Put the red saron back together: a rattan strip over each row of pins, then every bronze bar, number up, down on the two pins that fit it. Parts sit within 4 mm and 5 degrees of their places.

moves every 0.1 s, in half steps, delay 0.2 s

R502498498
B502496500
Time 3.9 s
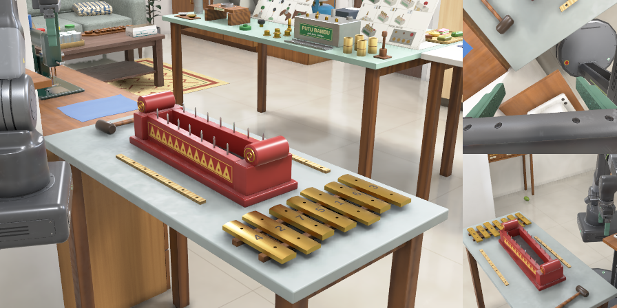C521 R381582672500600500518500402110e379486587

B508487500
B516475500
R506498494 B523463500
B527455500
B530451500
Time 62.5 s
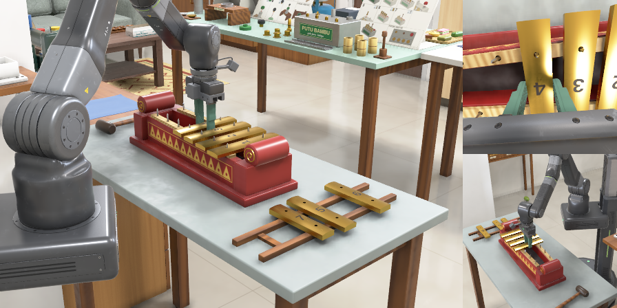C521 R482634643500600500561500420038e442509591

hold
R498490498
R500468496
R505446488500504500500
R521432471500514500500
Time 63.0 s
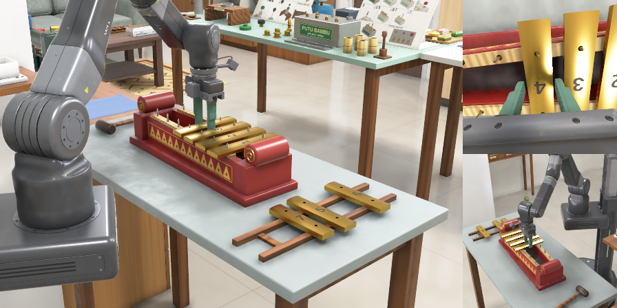C521 R482632643500600500561500420045e442509591

R537440450500526500500
R554464431500536500500
R562488421500542500500
R564498417500544500500
R564498417500542500500
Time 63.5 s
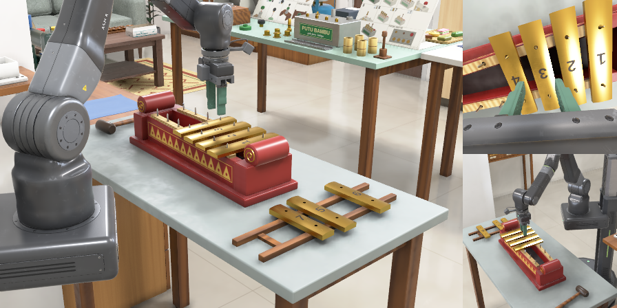C521 R492619631500600500542500409045e443501580

R562498419500542500500
R562498419498544500500
R564498417498544498500
R564498417500542498500
R562498417500542500500
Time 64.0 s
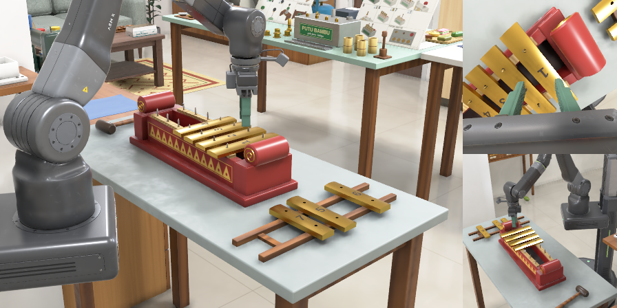C521 R509619609499600500502500400045e451499570

R562498419500544500500
R564500419500544498500
R564502419498542498500
R562508419498542500500
R560516421500542500503
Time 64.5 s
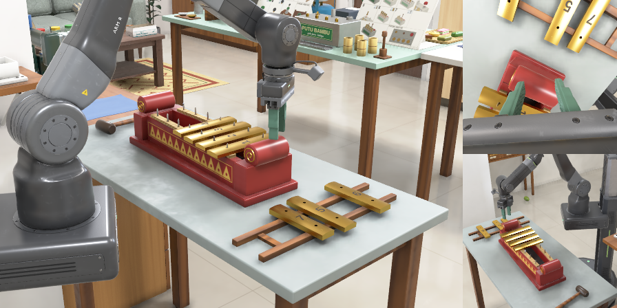C521 R527619587500600500461500408045e461500561

R558530423500540500500
R552546429500536498500
R545566442500532498500
R534576454500524498500
R521582471498514500500
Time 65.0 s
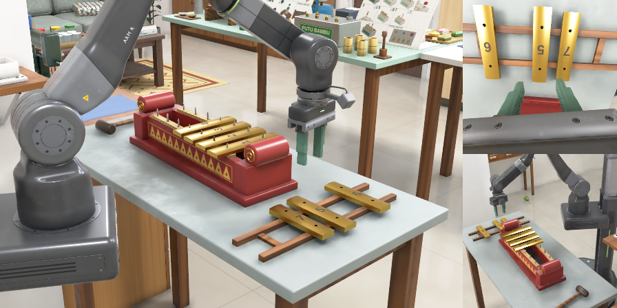C521 R543628567500600500431500428048e474506554

R511574483498508500500
R504556494500504498500
R500534498
R498514498
R498502498
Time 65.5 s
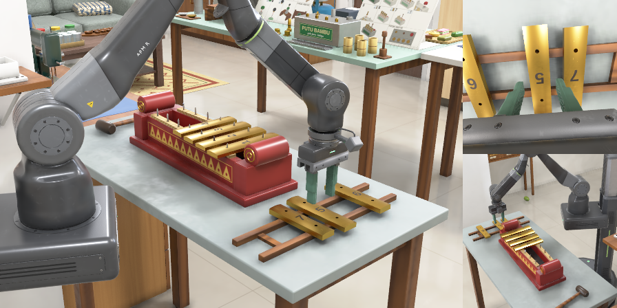C521 R548647561500600500423500436048e488517555

hold
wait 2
R500516500
R500532500
R500536500
R498526500
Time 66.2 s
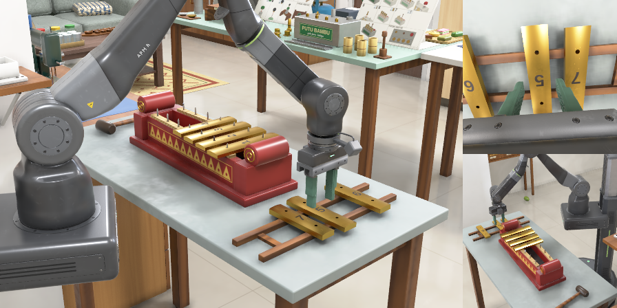C521 R548650561500600500423500436048e489519556

R498514500
hold
hold
R498498498500500500460
R498500498500500500460
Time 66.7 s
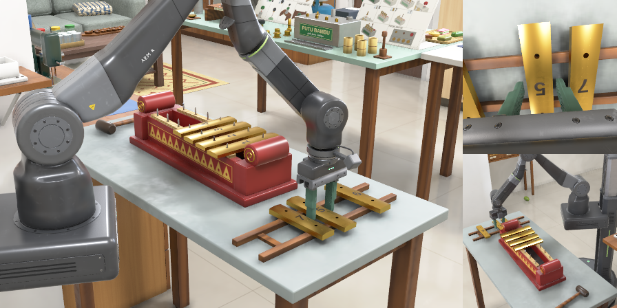C521 R548656561500600500423500436048e492523557

R498500500500500500460
R498498500
hold
R500498498500500500463
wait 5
R498468500
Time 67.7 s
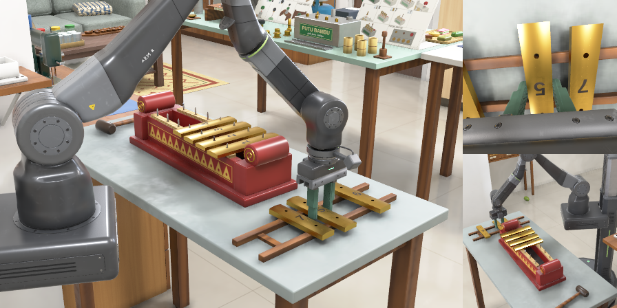C521 R548656561500600500423500436037e492523557

R498436500
R498406500
R496388502
R489384513500494500500
R477392525500488500500
R462408544500478500500
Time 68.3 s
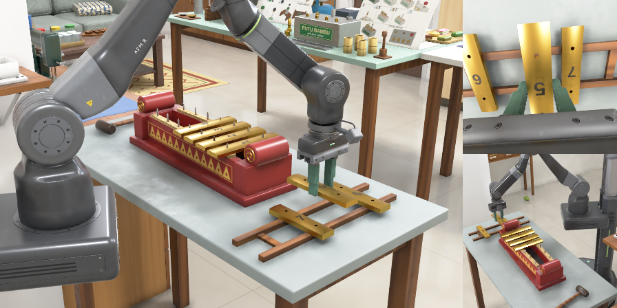C521 R547639561500600500423500436037e484513554

R451424563500470500500
R440448575500466500500
R434466582500462500500
R430482584502460500500
R428490586502458500500
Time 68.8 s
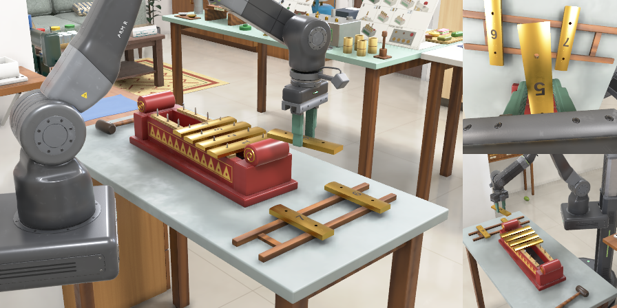C521 R537617575500600500439500421037e467501555

R430494586500458500500
R430496586500460500500
R430496586502460500500
R430494584502458500500
R430494584500458500500
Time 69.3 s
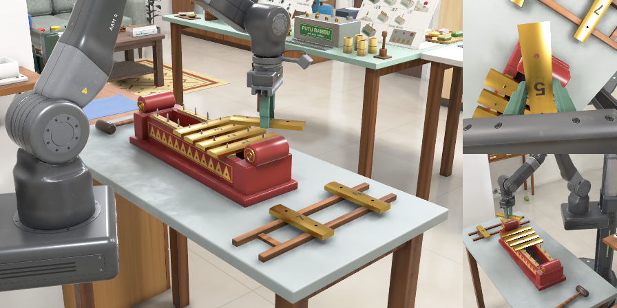C521 R518615599500600500474500403037e455498564

R430494586500460500500
R430496586500460500500
R430496584502460500500
R430496584502460502500
R430494584500458502500
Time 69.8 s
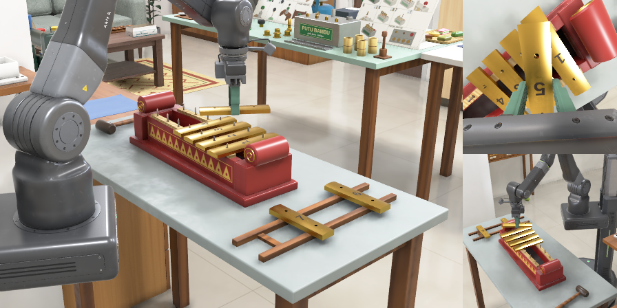C521 R499615622500600499512499401037e446499573

R430496586500458500500
R432500584502460500500
R440520571502466500500
R453538557500474500500
R472546532500484500500
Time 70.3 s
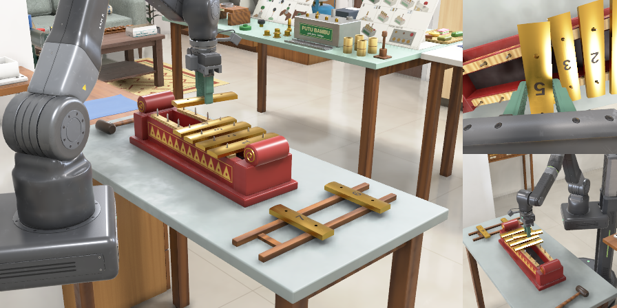C521 R480616646500600500549500413037e438503584

R491538511
R498518498
R500500498
hold
hold
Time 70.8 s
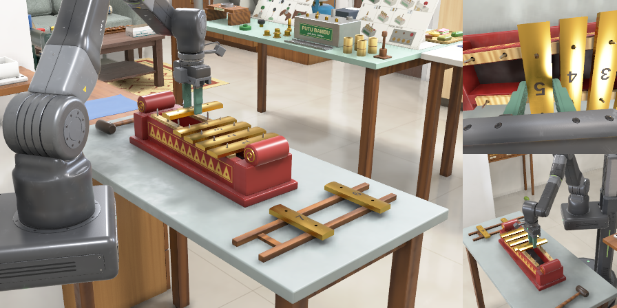C521 R474626654500600500560500420037e436509593

R498502498500498500500
R498510496
R498512496
R500510498
R500512498
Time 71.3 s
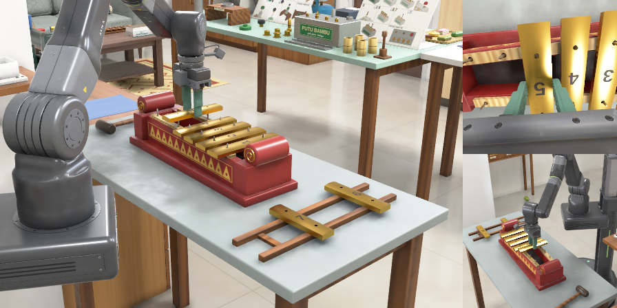C521 R474628654500600500561500421037e436509593

R498514498
R498514498
R498514498
hold
hold
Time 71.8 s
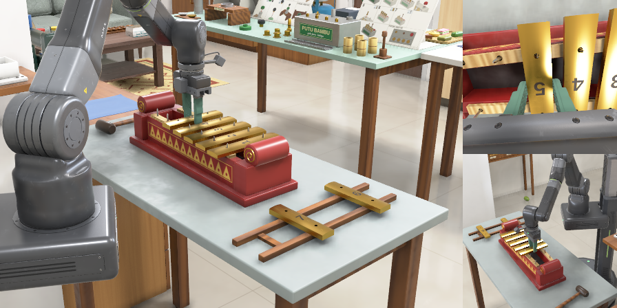C521 R474633654500600500561500421037e437512596

R500494498
hold
hold
hold
R498498498500500500510
R498498498500500500507
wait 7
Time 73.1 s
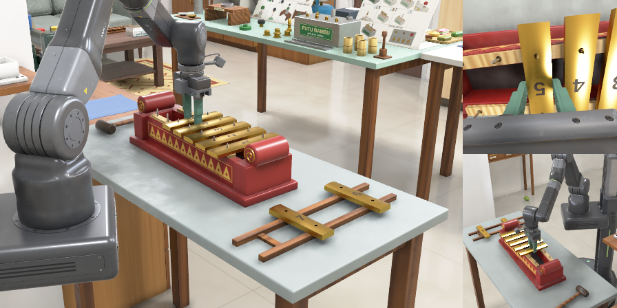C521 R474634654500600500561500421039e437512596

R500478498
R502454496
R519438481502510500500
R544434464500520500500
R565452449500528500500
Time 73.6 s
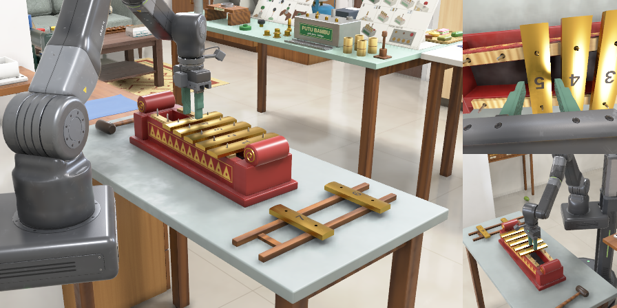C521 R474628654500600500560500420044e437510594

R579478440500536500500
R585494435500538500500
R585500435500538500500
R585500433500538500500
R585498433498538498500
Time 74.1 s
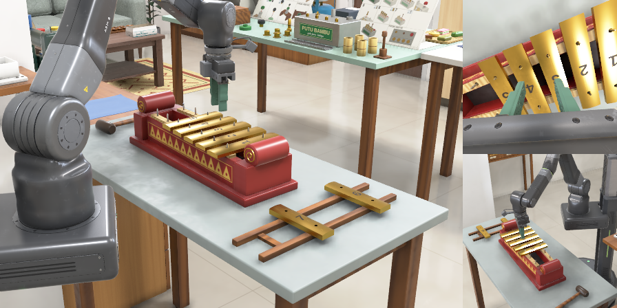C521 R494619639500600500534501406044e444504584

R585498433498538498500
R585500435500538500500
R585498435500540500500
R585498433500540498500
R583498434500538498500
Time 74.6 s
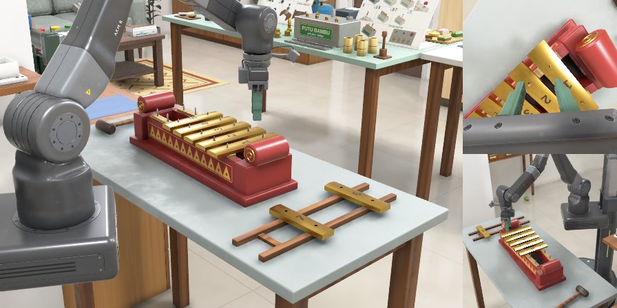C521 R517620622499600500498500400044e456506577

R583498436500538500500
R585498435500538500500
R585498433500538498503
R583502434500538498500
R583508434500538500500
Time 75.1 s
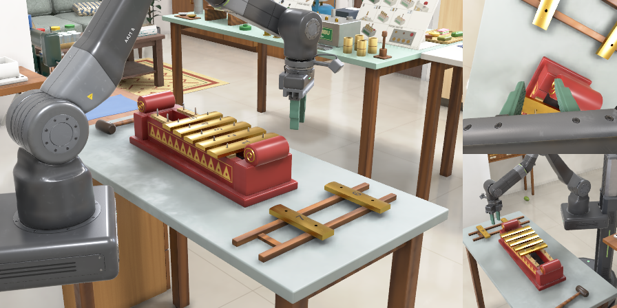C521 R541620604499600500462500408044e470510571

R581520438500536500500
R577534440500536498500
R569552446500532498500
R558570455500526498500
R540582468500518498500
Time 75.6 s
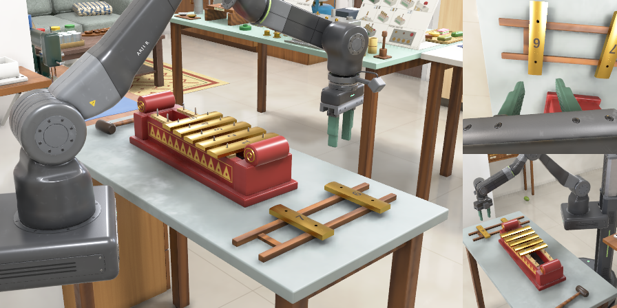C521 R563626587500600500432500427047e485519565

R523584481500512500500
R509570489
R502550496
R498524498500500498500
hold
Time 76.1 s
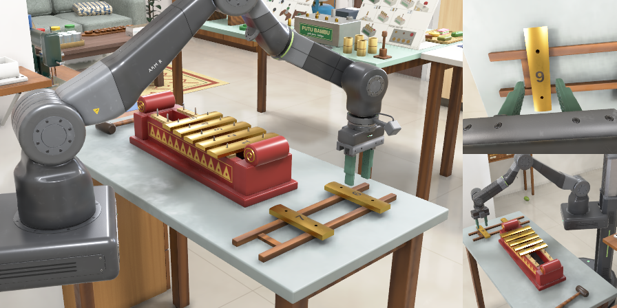C521 R571646581499600500423500436047e497533564

R498500500
hold
hold
hold
R500514498
R500530498
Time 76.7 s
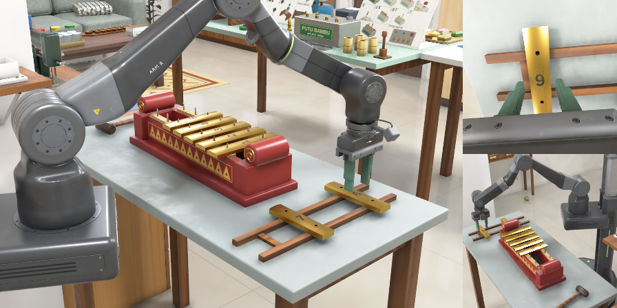C521 R571649581500600500423500436047e498535565

R500534498
R498526498
R498514498
hold
hold
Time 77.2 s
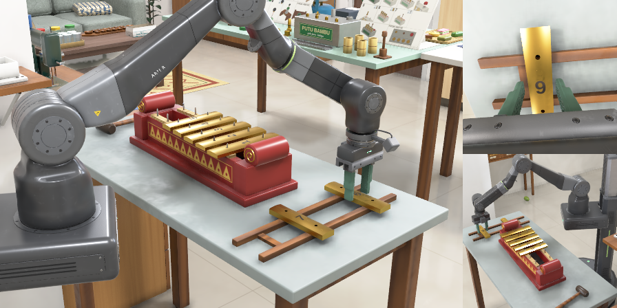C521 R572655581500600500423500436047e500539566

R498498498500500500460
R498498498500500500460
R498498498500500500460
hold
R498498500500500500463
hold
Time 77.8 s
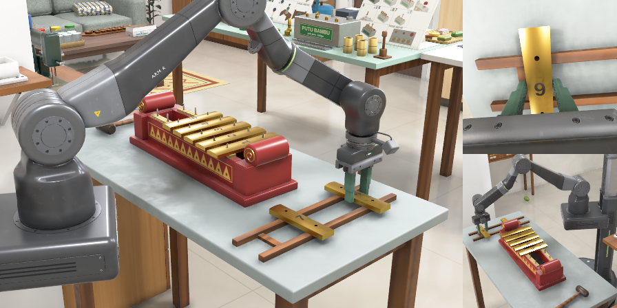C521 R572656581500600500423500436037e500539566

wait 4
R498470500
R496440500
R492408504500498498500
R485392511500494500500
R469390524500488500500
R456402532500482500500
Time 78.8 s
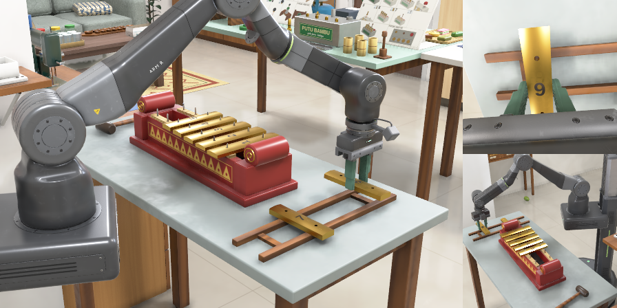C521 R571646582500600500424500435036e497533565

R440422545500476500500
R431438554500470500500
R421454560500468500500
R417466562500466500500
R415480565500466500500
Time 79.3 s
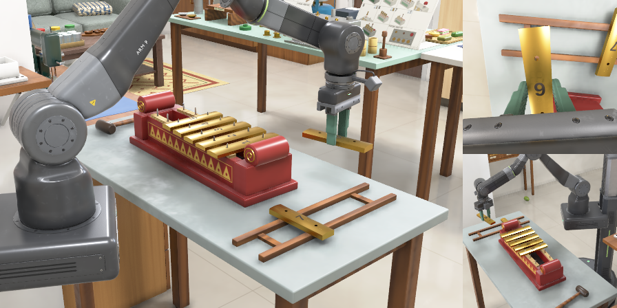C521 R558623592500600500437500422036e482517566

R415488565500466500500
R413492565500466500500
R413494565500464502500
R415494565502464502500
R415494565502466500500
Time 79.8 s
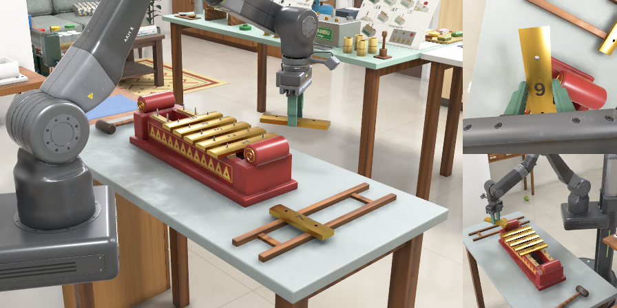C521 R535619610501600499465500406036e467509572

R413494565500466500500
R413494565500466500500
R415494565500466500500
R415494565500466500500
R413494565500464502500
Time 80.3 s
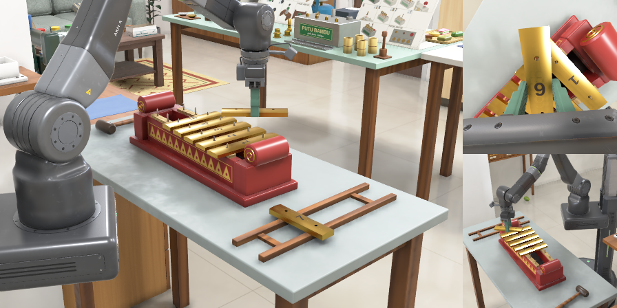C521 R512619628500600500498500400036e454506579

R413494565502464502500
R415494565502466500500
R415494565500466500500
R415494567500466500500
R415496565502466500500
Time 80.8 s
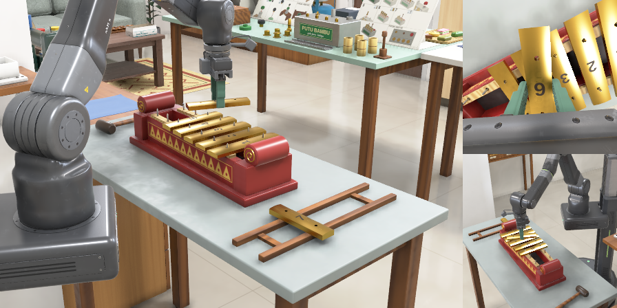C521 R489619647500600500531500405036e442506587

R423506558500468500500
R434518547500474500500
R460528530500484500500
R482530509
R498518498502498502500
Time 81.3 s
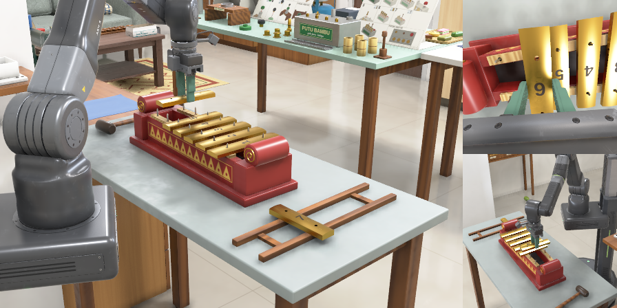C521 R467621664500600500558499419036e432510595

hold
hold
hold
R498502500
R498508500
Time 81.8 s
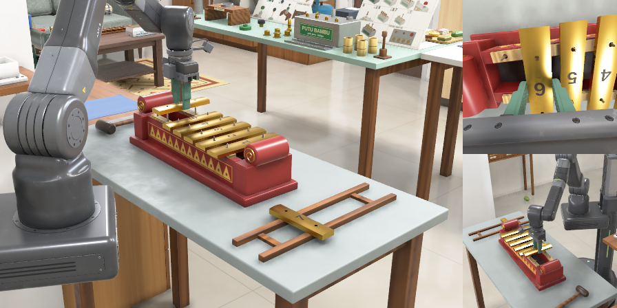C521 R465626665500600500561500421036e432512598

R500510498
R500510498
R500512498
R498514498
R498514498
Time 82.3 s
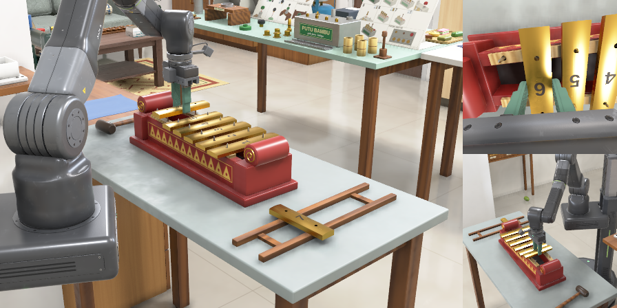C521 R465629665500600500561500421036e432514600

R500512498
R500504498
hold
hold
R500494498
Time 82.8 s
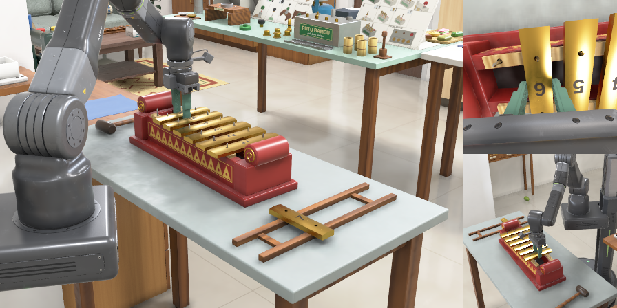C521 R465634665500600500561500421036e433516601

hold
hold
hold
R498498498500500500510
R498498498500500500507
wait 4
R500490498
R500466496
R505444486500504500500
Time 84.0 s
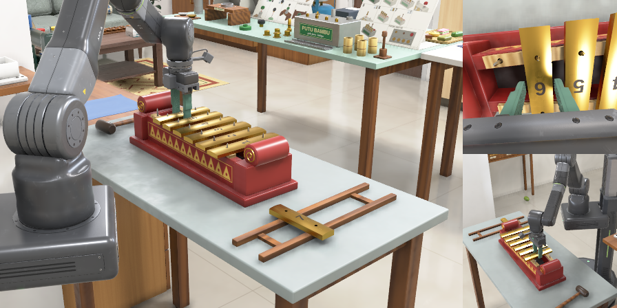C521 R465633665500600500561500421043e433516602

R520432463500514500500
R537440440500524500500
R548466419500530500500
R553488411500534500500
R555498407500534500500
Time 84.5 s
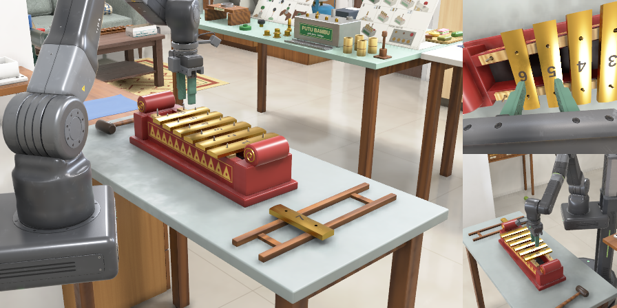C521 R471619656500600500550500414043e433507592

R555498407498534500500
R555498407498536498500
R555498407500536498500
R555500407500536500500
R555498407500534500500
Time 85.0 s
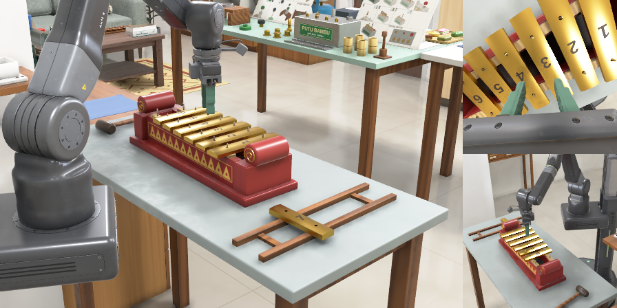C521 R486619631500600500519500402043e440500579

R555498407500534500500
R555498407498536500500
R555500407498536500500
R555498407500534498500
R553498405500534498500
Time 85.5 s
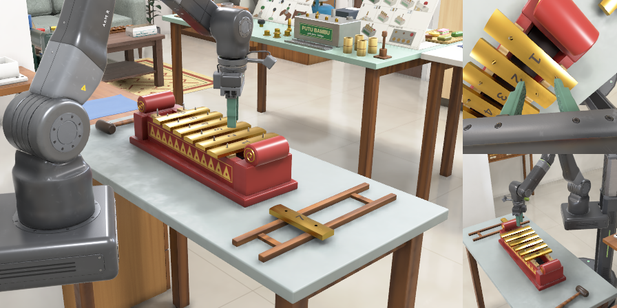C521 R502619606499600500486500401043e447496568

R553498407498536498500
R555498407498536500500
R555500407500534500500
R555506407500534500500
R553516411498534498503
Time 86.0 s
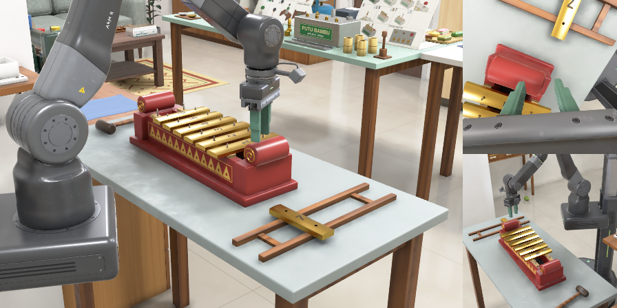C521 R517619581500600500454500411043e455495557

R552528413498534498500
R548544419500530500500
R540564430500526500500
R531578446498520498500
R520584465498514498500
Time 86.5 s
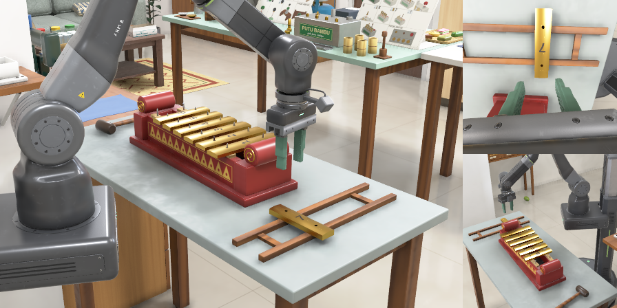C521 R531627558499600501429500429046e467500550

R511578481500508498500
R504560492
R500538498
R498516500
hold
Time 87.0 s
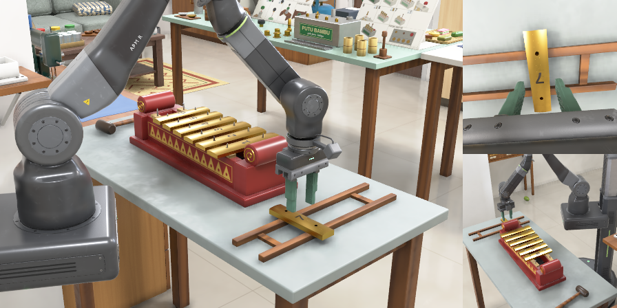C521 R536647551500600500423500436046e483511550

hold
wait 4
R500516500
R500532500
R500536498
R498528498
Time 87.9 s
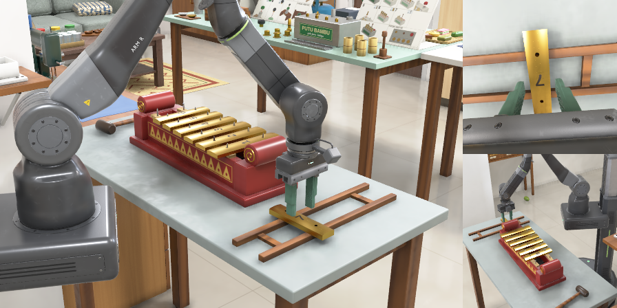C521 R536649551500600500423500436046e485513551

R498516500
hold
hold
R498498498500500500460
R498498498500500500460
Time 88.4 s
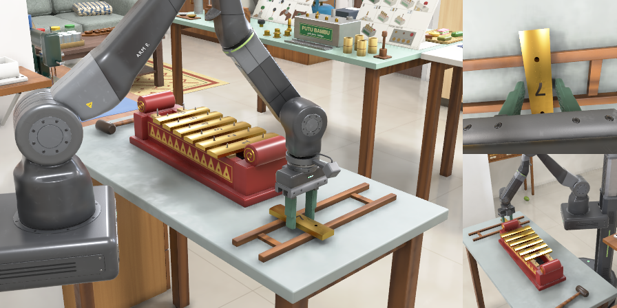C521 R536656551500600500423500436046e489517552

R498498500500500500460
R500498500500500500460
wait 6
R498470500
R498440500
R498410500
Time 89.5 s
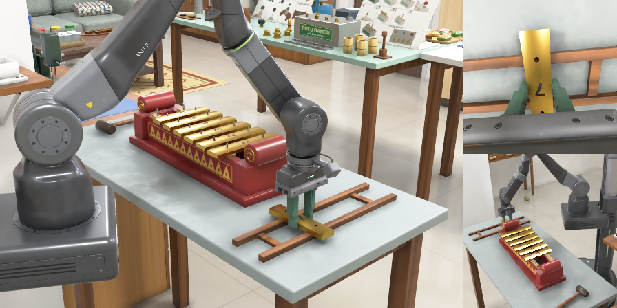C521 R536656551500600500423500436035e489517552

R496394502
R491388511500496500500
R483394523500490500500
R472408544500484500500
R461424562500480500500
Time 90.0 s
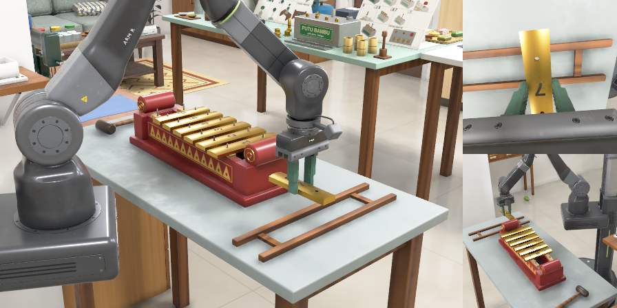C521 R535633552500600500424500435035e475504548

R452444575500474500500
R446462583500470500500
R442478587500468500500
R441490589500468500500
R441494589502468500500
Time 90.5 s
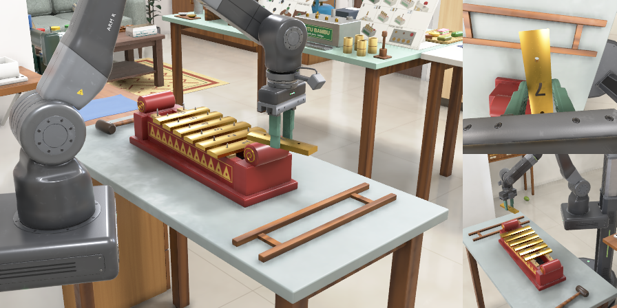C521 R524616569500600500439500421035e458495551

R443496589502468500500
R443496589500468500500
R441498591500468502500
R441498591502468502500
R441496589502468500500
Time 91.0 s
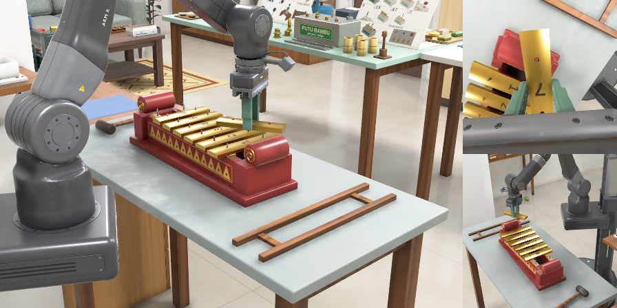C521 R509615594501600499465500406035e449494560

R441494589500468500500
R441496589500468500500
R443498589502468500500
R443496589502468500500
R443494589500468500500
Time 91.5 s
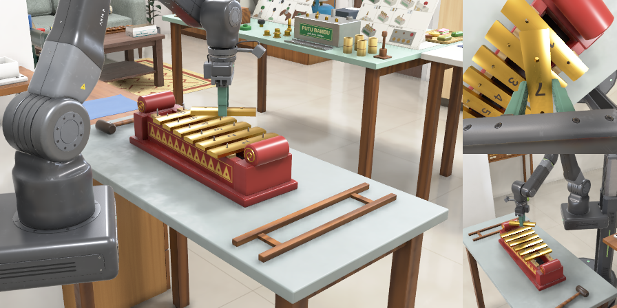C521 R493615619500600499495499400035e442496570

R443496589500468500500
R443496589502468500500
R441496589502468500500
R441496589500468500500
R443496589500470500500
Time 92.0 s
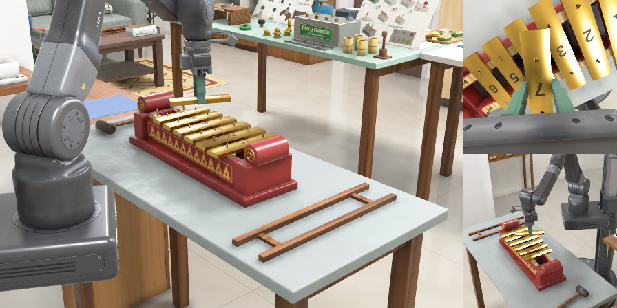C521 R478615644500600500525499403035e436501582

R442498587502470500500
R444502585502470502500
R452522573500474502500
R463540556500478500500
R480544531
